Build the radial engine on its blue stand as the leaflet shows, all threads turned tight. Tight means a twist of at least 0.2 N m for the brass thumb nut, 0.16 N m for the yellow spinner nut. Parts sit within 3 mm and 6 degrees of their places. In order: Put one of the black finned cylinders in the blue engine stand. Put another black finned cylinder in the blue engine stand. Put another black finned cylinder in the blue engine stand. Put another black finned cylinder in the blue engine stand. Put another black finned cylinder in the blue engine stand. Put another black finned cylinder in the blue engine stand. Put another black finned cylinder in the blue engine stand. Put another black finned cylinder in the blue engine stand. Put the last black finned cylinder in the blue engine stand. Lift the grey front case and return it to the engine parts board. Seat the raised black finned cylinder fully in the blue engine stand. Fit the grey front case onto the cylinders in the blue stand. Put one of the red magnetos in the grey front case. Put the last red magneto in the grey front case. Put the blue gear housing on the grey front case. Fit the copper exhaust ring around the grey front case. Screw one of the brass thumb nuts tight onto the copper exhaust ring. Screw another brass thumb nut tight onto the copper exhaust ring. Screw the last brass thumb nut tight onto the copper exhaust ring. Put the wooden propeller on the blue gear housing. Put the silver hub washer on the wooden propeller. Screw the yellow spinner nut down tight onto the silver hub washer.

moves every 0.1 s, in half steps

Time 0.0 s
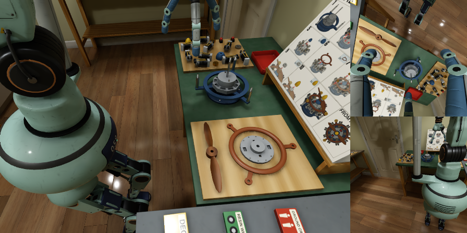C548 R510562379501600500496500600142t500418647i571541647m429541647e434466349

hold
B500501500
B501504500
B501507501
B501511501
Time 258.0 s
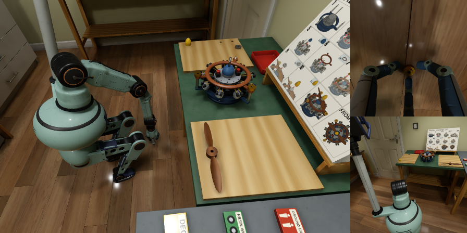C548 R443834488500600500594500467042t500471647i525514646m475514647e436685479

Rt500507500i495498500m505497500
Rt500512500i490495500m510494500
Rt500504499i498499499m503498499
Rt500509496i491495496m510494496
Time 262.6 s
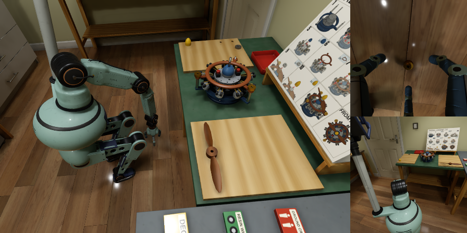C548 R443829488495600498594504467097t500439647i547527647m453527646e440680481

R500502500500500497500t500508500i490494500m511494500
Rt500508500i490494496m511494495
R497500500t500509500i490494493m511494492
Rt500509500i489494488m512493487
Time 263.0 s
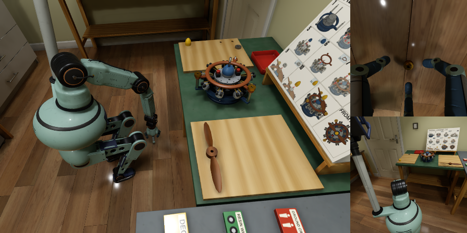C548 R443829488496600497594503467070t500449647i534520642m467519641e439680481

R500502500501500499500t500510499i489494489m509495490
R499502499t500512493i496498494m503498494
Rt500512490i497498497m502499498
R500500500t500512488i498499499
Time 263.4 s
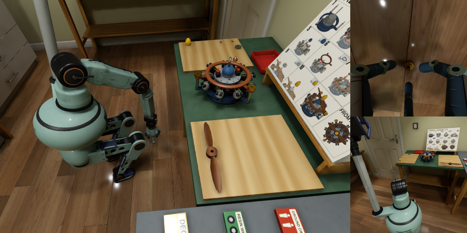C548 R443830488496600498594503467049t500464639i527516633m473515633e439680481

R500502500500500497500t500509494i500500499
R500504500t500502501i496497498m506497498
R500506500t500497503i499499500m501500500
R500506500503500497500t500500497
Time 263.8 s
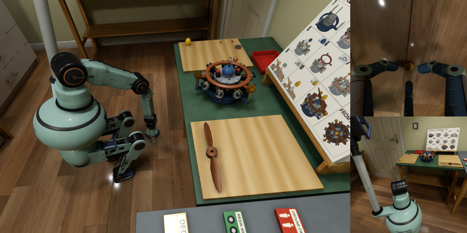C548 R443831488497600498594502467043t500467637i525514632m477514632e439681481

R500506500t500503496m498501501
R500508500t500503497i496498499m503498499
R500508500500500497500t500498500i500501500m499500500
R500506500501500496500t500501499i501500500
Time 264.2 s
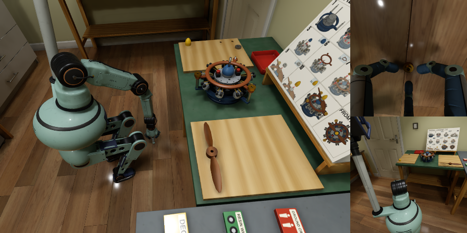C548 R443832488498600499594501467040t500470633i523513632m477514632e438682480

R503506500
R503506500
R500504500
hold
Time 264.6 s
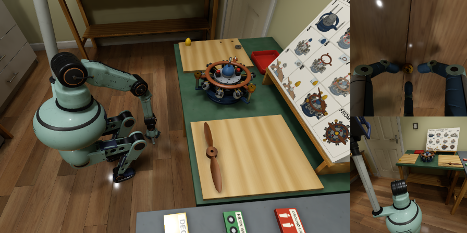C548 R443833488499600500594500467042t500471632i525514632m475514632e437684479

R500500500501500499500
hold
hold
R500502500500500500500
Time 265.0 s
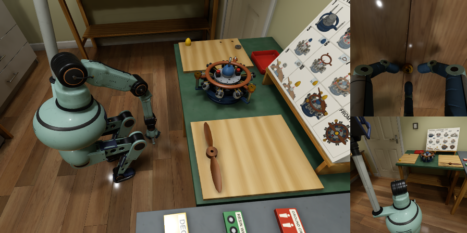C548 R443833488500600500594500467042t500471632i525514632m475514632e437684479

R500504500
R499510499
R499514499
R500516500500500503500
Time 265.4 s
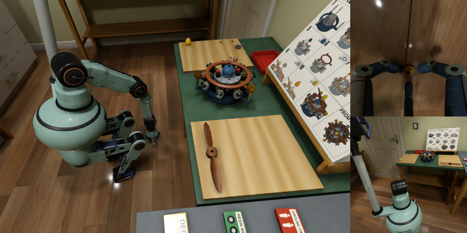C548 R443835488500600500594500467042t500471632i525514632m475514632e436686478

R499516501e488520489
R499512501e481516485
R497508500
R500506500
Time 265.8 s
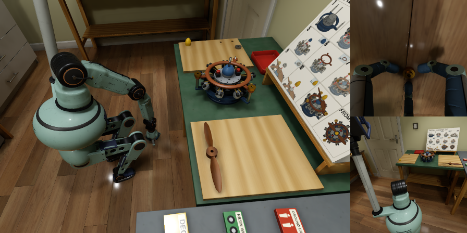C548 R443837488499600500594501467042t500471632i525514632m475514632e433689476

hold
hold
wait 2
R500502500
hold
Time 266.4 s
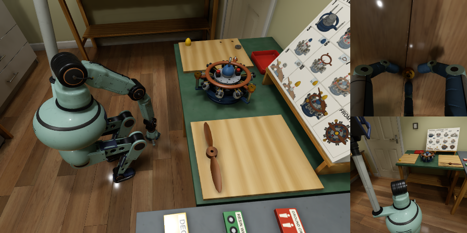C548 R443838488499600500594501467042t500471632i525514632m475514632e433689476

R500502500
R500502500
R500504500
hold
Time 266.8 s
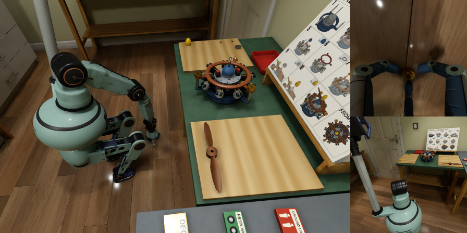C548 R443838488499600500594501467042t500471632i525514632m475514632e433690476

R500502500
R500502500
Ri500501501
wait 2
Rt500512500i490495501m510495500
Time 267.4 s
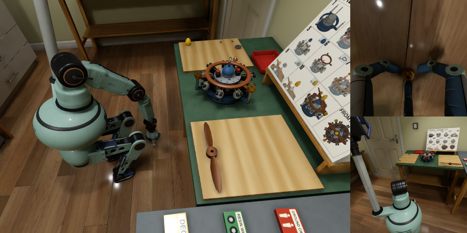C548 R443838488499600500594501467041t500471632i525513632m475514632e432690476

hold
Rt500511500i490495500m510495500
Rt500499499i498499499m502499499
Rt500500498i497499497m503498497
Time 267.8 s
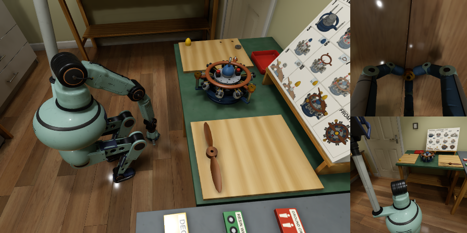C548 R443838488499600500594501467023t500480632i517509632m483511632e433690476

Rt500503496i494497495m506495494
hold
R500502500t500505498i493496497m508496497
hold
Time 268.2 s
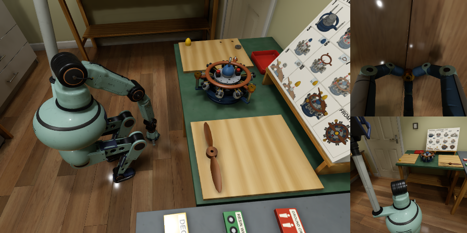C548 R443839488499600500594501467020t500481631i515508630m484509631e432690475

Rm507497497
Rt500505498
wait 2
R500498500
R500496500
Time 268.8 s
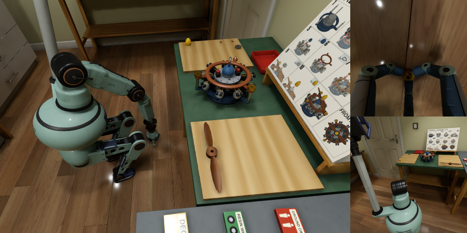C548 R443838488499600500594501467020t500481631i515508631m484509631e432690476

R500492500
R500490500
R500490500
R500490500
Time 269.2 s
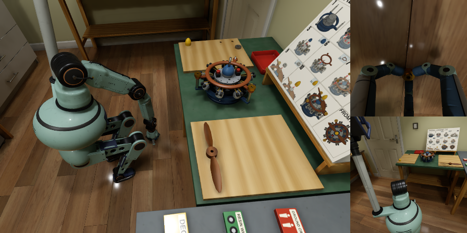C548 R443837488499600500594501467020t500481631i516508631m484510631e434688477

R500488500499500501500
R500484503497500503500
R500482503497500506500
R500482500497500506500
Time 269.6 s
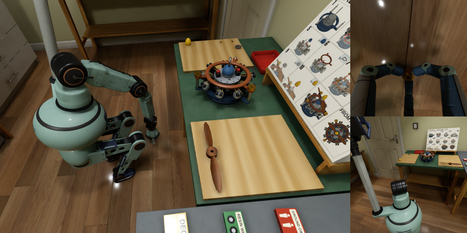C548 R443834488497600499594503467020t500481631i516508631m484510631e436685479

R501480501497500506500
R500480500496500504500
R501480501496500504500
R501480501497500506500
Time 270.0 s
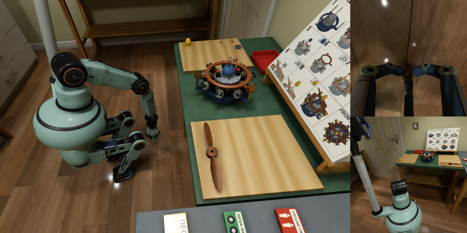C548 R443830488494600497594505467020t500481631i516508631m484510631e439681481

R501484501497500506500
R500488500
R500494500499500501500
R501498501499500501500
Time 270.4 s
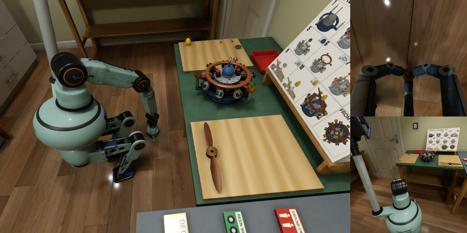C548 R443827489491599495594507466020t500481631i516508631m484510631e441678481

hold
hold
R500492500t500506497i491496494m508495495
R501484501t500507496i490495493m509494494
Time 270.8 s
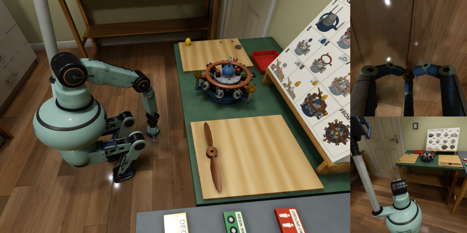C548 R443826489491599495594507466020t500482631i515508631m484510631e441677482

R504470504i489495493m510494494
R505458507499500501500
R507444510
R507432510499500501500
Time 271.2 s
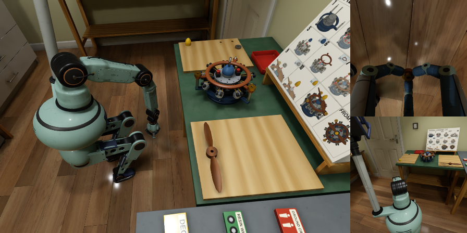C548 R445817490490599495594507466020t500482631i515509631m484509631e446668485

R507428510497500503500
R507428510
R508426512
R508426512497500503500
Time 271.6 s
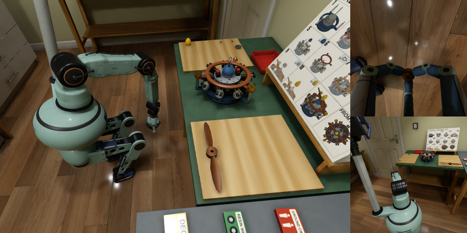C548 R446804492489599494594508466020t500482631i515509631m484509631e451652490

R507426510
R507426510
R508426512499500501500
R508422512497500503500
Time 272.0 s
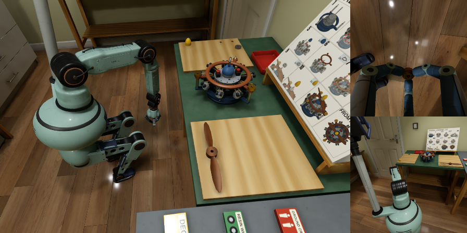C548 R448785495488599493594509466020t500482631i515509631m484509631e454636493

R507414510
R507400510
R508384512
R508374515499500499500
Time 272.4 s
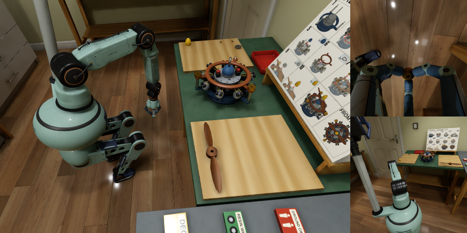C548 R450763497488599493594509466020t500482631i515509631m484509631e454614493

R506368514
R505370513501500499500
R505382510501500499500
R502398507501500499500i491494494
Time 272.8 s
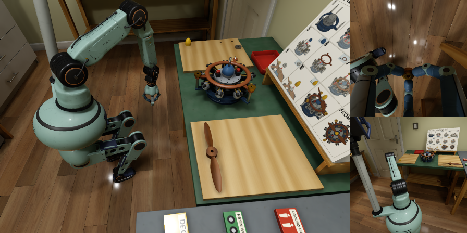C548 R451736500490599494594507466020t500482631i515509631m484509631e448588490

R502410507501500499500
R500420506500500497500
R499426504500500497500
R499426504503500497500
